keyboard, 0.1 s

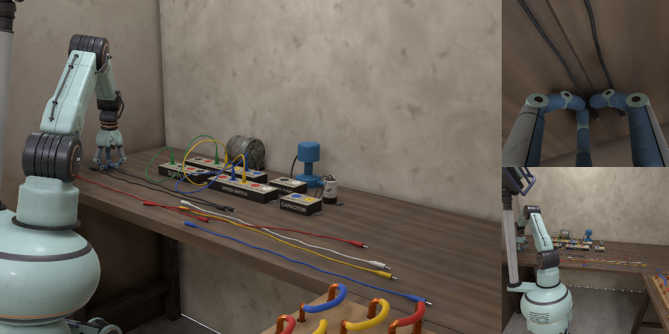R -513 555 2015, -8 100 6, -99 -9 14, 6, tips 0 -9 130, 12 8 132, -9 1 130. Base. Camera 560, 0 26 96, 100 1 0

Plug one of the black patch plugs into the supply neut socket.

> r5 x6
